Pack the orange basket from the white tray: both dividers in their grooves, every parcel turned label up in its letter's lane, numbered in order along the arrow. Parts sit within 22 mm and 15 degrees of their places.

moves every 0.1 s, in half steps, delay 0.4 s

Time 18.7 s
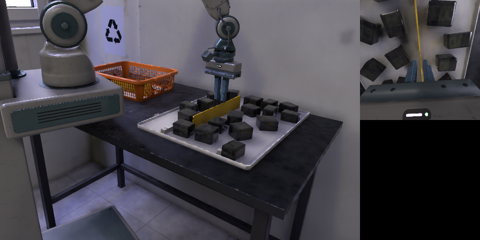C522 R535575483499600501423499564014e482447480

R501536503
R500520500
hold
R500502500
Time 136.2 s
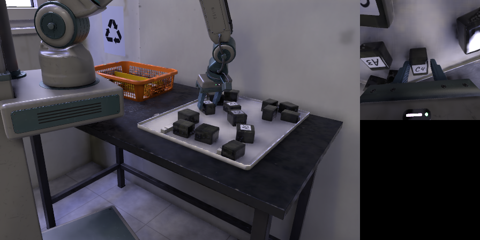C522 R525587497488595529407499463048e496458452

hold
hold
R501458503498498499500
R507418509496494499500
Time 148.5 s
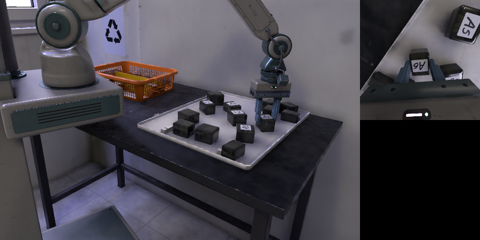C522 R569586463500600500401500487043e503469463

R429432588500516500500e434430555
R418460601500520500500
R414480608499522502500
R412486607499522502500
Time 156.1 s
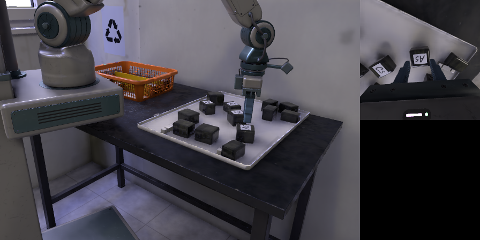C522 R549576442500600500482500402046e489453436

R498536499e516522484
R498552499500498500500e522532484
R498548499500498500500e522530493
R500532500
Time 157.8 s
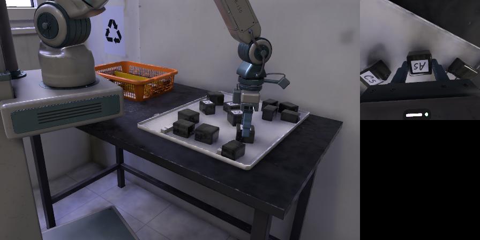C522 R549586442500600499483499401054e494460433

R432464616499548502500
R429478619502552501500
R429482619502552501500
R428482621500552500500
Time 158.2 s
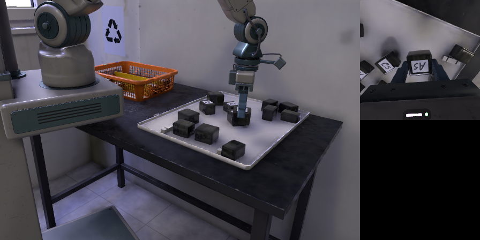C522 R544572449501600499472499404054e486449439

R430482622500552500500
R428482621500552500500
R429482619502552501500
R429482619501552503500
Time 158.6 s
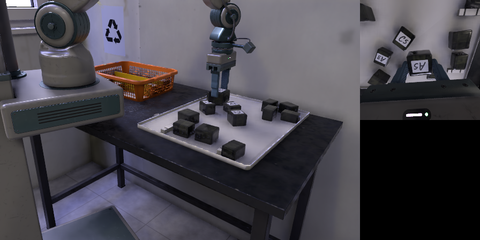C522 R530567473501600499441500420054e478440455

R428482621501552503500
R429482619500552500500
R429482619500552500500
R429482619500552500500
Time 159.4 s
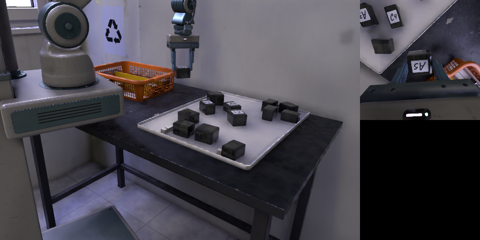C522 R501559522500600499402500480054e460434483

R429486619500552500500
R433506614500550500500e460528571
R439540602502544501500
R457574576502534501500
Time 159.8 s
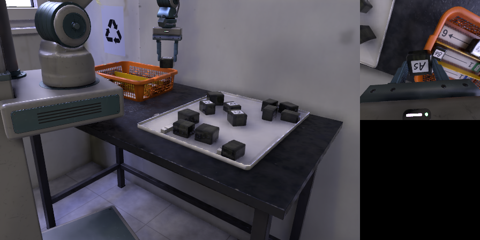C522 R486556547500600499401500517054e451435495

R477592541
R492576512500506500500
R500540500
hold
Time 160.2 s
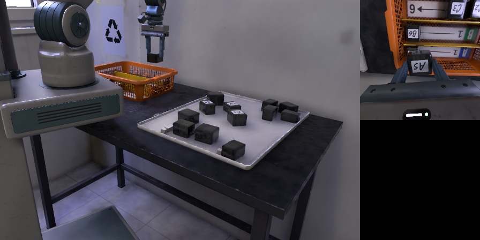C522 R472557570500600499413500549054e444442510

hold
hold
hold
R500534500503502499500
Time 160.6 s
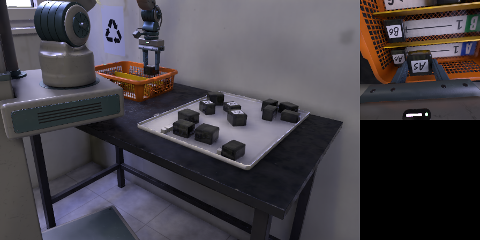C522 R469572575500600499417500556054e445450520

R502566501
R502576501
R504556501
R509532493
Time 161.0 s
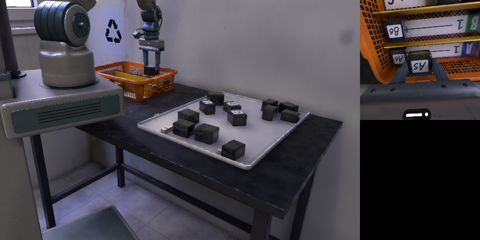C522 R469572575500600499417500556054e445450520

R517514487
R514502490
R508500494500500500505
hold
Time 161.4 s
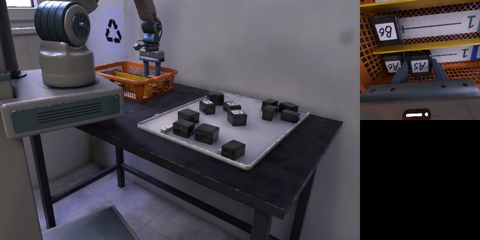C522 R469584576500600500418500557054e447457526

hold
hold
hold
R498500499500500500510
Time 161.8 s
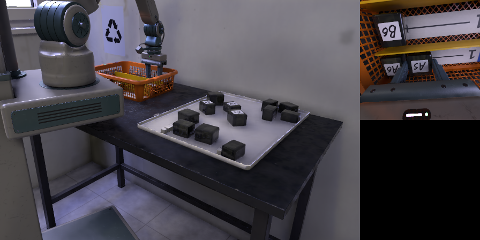C522 R472586574500600500418500557054e449458525

R498500499500500500503
R500500500
hold
R500492500
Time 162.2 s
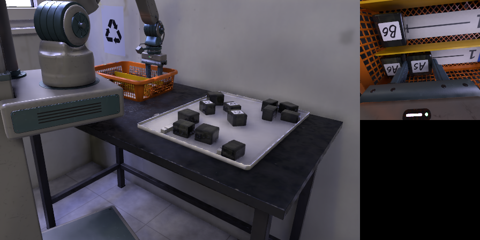C522 R472586574500600500418500557058e449458525

R500456500
R500412500
R502378494500502500500
R504370482497508501500
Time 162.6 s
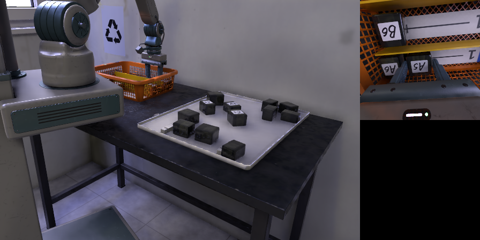C522 R472586574500600500418500557057e449458525

R518392449491526507500
R533426412485544514500
R545474384483558519500
R547510372481564523500
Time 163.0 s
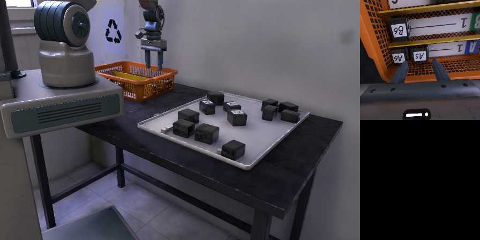C522 R472568573500600500418500557057e446449518

R546530368484566526500
R548532368488566528500
R548530368490566528500
R548530368494566530500
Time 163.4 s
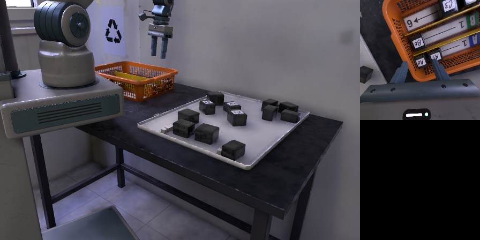C522 R478556555489599493441499580057e446439506

R545532370498566531500
R546532368502566530500e582526448
R548530368505566529500e585532439
R548530368507566528500
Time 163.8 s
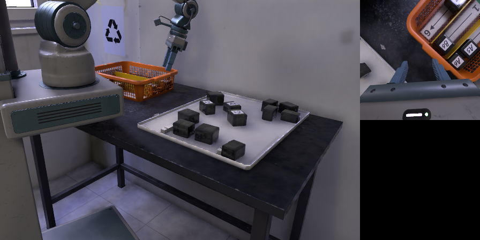C522 R488562528466594495484499599057e459440499

R546530368510566527500
R545530372515564524500
R539528387514556520500
R532522407514544515500
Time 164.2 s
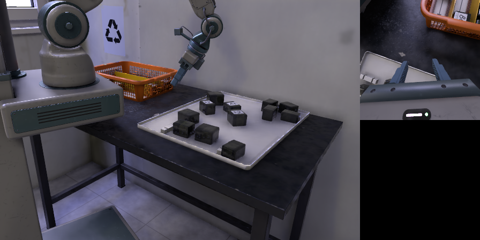C522 R498568502450585517531499595057e475445488

R518512447507526509500
R507504481
hold
hold
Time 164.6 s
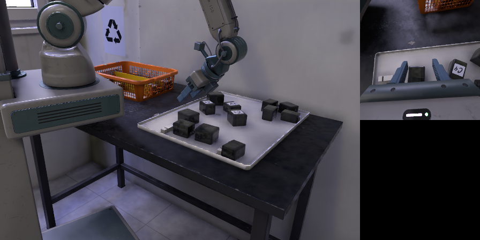C522 R507574477450573547568499574057e492455469

hold
hold
R502530501500502500505
R503560499
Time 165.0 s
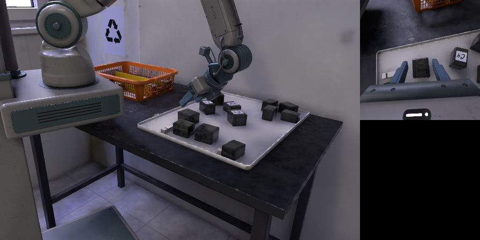C522 R508575473452571552573499568057e496458462

R503570497
R503554499
R500530500498500499500
hold
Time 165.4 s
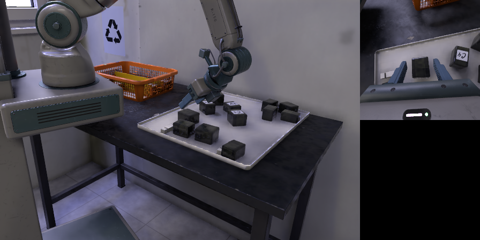C522 R508579473452571552574499568062e497460462

R500500500
hold
R500500500500500500483
hold
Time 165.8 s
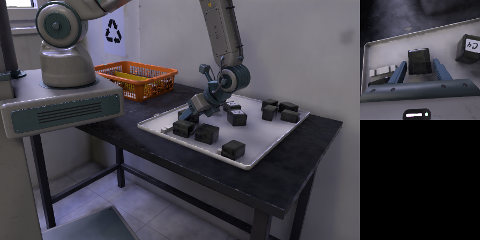C522 R509588472452571552574500568062e503468461

hold
hold
R500494500499500497500
R502470501486506487500
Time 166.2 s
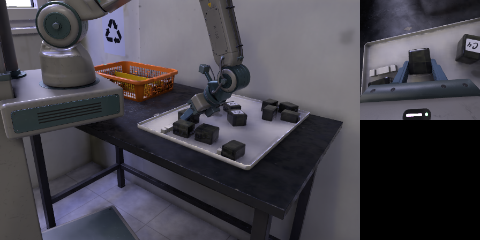C522 R509588472452571552574500568048e503468462

R506444500469514474500
R516432501446522460500
R530438500430528450500
R539454499425528453500e379416591
R541470497428526458500e407456590
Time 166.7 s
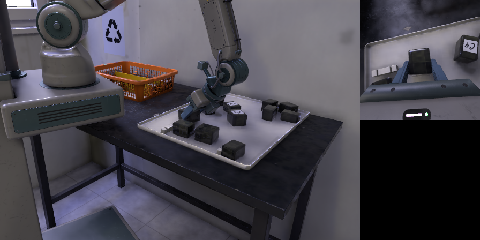C522 R509585472458577549576500566049e500464463

R546482497432524464500e432494610
R542490500435524469500e444530642
R540494501434522471500e447564666
R535514502433522474500e457604678
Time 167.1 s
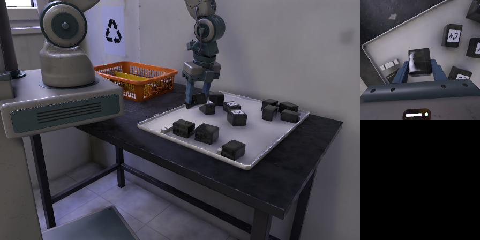C522 R515573472492599511587501550049e477442478

R529546502432522476500e472650679
R520570498437520480500e485670652
R511568498454514486500e490646602
R503548497475508493500e494594555
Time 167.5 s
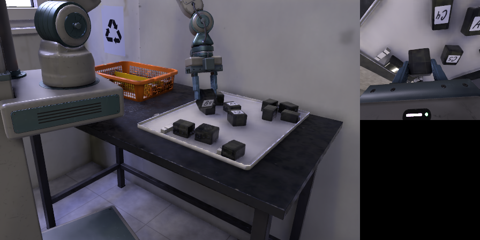C522 R523572472512593466594501535049e464446503

R499522497491502497500e497544522
R500506500496500499500e500512506
Re502502501
hold
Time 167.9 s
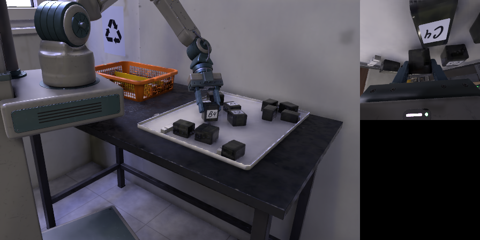C522 R526584472516573433597500523049e460475532

hold
R499504497525500507510
R499506497551500511500
R502504494565500514500e582376357
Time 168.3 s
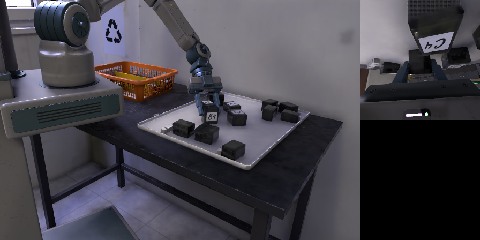C522 R526585472516570431598500522049e460481535

R501500496565500514500e577392340
R500498500565500514500e573412326
R501498498565500514500e568432316
R501500496565500514500e559458319
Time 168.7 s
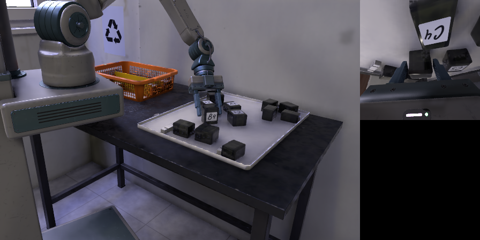C522 R526586472512584448598500522059e466471526

R501498498567500515500e552482334
R500500500574500517500e551510346
R502500501585498519500e558536345
R502502501589500518500
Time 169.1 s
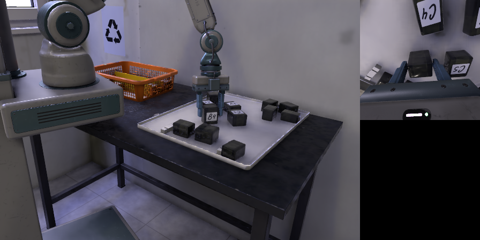C522 R526586471502599489598500522059e481453493

R503500499585500517500
R500498500561500513500
R500498500532500507500
hold
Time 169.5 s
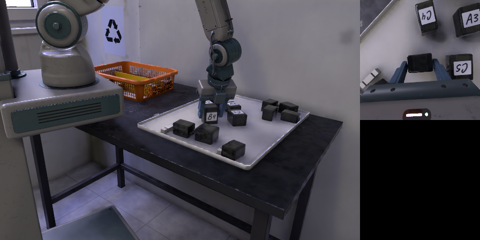C522 R526586471490591540597501523059e492453462

hold
R500500500500500500486
hold
R500500500
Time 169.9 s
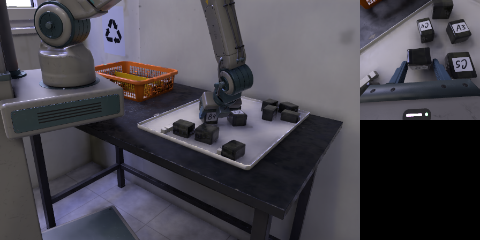C522 R526586471484570569597500523059e500465441

hold
R500500500498500499500
R500492500479500495500
R499482502449500489500
R496480505427500485500
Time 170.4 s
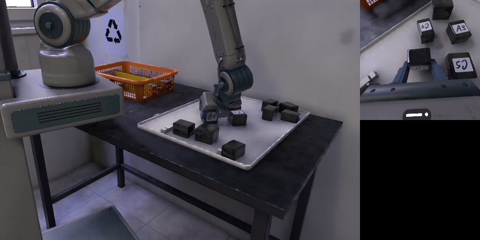C522 R526586471484570569597500523049e500465441

R496484505419500482500e437428639
R499490502421500483500e439452640
R501496503427500483500e447478640
R500502506431500485500e452506651
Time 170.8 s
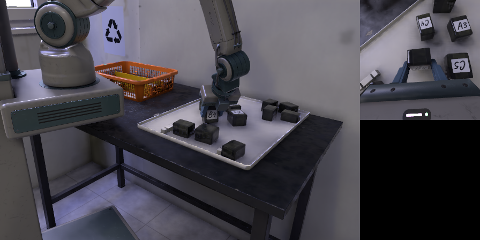C522 R526584471488585552597500523049e496459448

R500506506433500485500e451528665
R501510504433500485500e445558682
R499512502429500484500e436588690
R499514502427500483500e431612679
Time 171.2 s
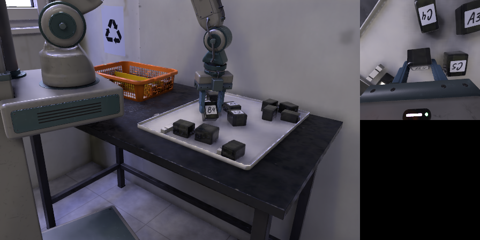C522 R526582472499600502597500522049e484448475

R502512501436500484500
R503512499448500486500
R501508498467500493500
hold
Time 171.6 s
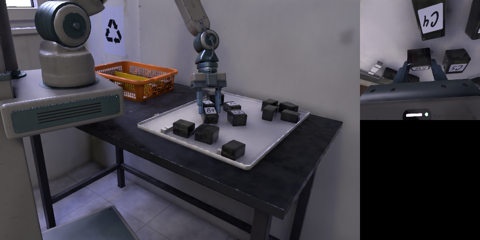C522 R526585472509590457598501522049e474458509

R501502498498500499500
hold
R498502499502500501510
R498502499520500505500
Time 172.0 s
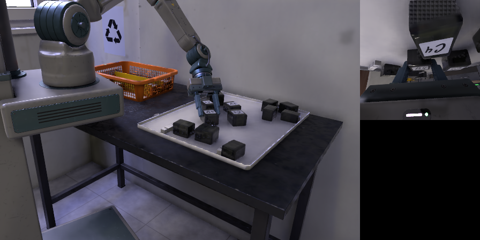C522 R526586473515571431598500522049e462479533

R499502497539500509500
R501500496557500512500e571388374
R501502498565500514500e577392347
R500500500565500514500e573408326
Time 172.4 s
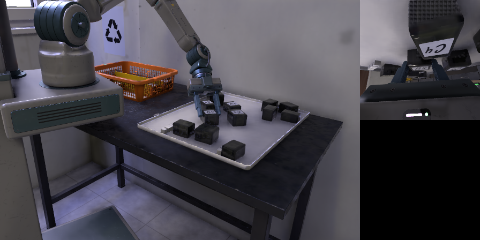C522 R526587473515572432598500522059e461480534

R500498500563500513500e568430318
R500498500561500513500e556452320
R504496501544500509500
R502498501
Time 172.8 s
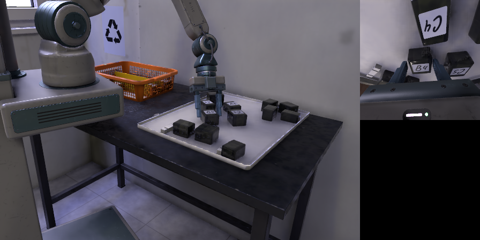C522 R526587472508593465598500522059e474461512

hold
hold
hold
hold
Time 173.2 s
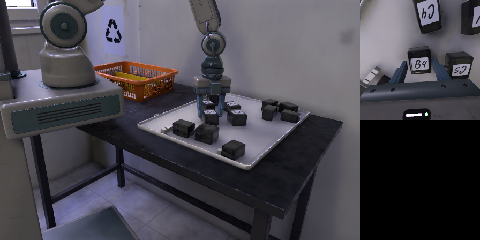C522 R526587472501600499598500522059e485450480

R500456500
R501410496502496501500
R503380480506478500500
R506388458513454505500
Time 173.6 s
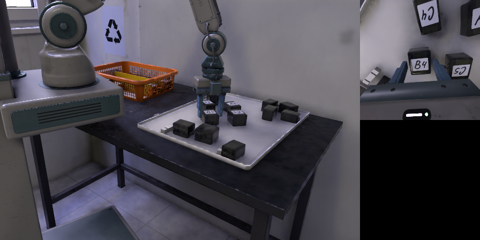C522 R526587472500600499598500522059e485450478

R514430431519426511500
R516478410524404517500
R520516401522390522500
R522528395520384528500
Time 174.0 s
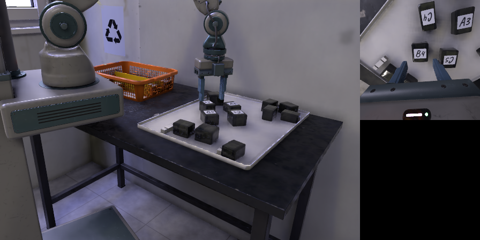C522 R526569470500600502595499532059e476441476

R519532397514384532500
R519534397508384532500
R517532398499384534500
R518532398493386532500
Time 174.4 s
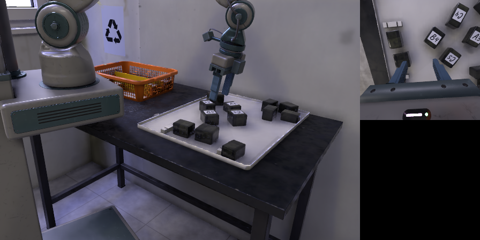C522 R530565452482598511553500585059e480441457

R517528409488398528500
R516524425486414521500
R509512455489446513500
R506504483494476504500
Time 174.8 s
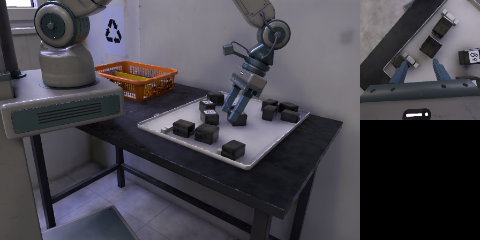C522 R534571430457590489475500597059e495457448

R501500498
hold
R499504504498500499492
R501524503494496506500
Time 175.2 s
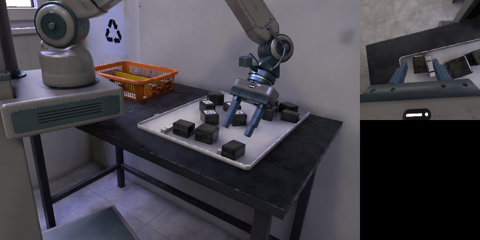C522 R536575417458582461431499573059e500464450

R501546503488494511500
R501554503488494509500
R500546500
R499526497
